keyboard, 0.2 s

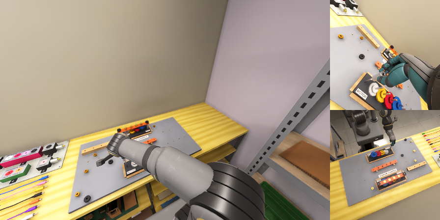R -207 484 332, 0 100 0, -43 0 90, 10, tips 13 27 104, 20 49 105, 6 49 105. Base. Camera 624, 0 55 83, 100 0 0

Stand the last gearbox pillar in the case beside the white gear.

> a1 f6 w1 x10
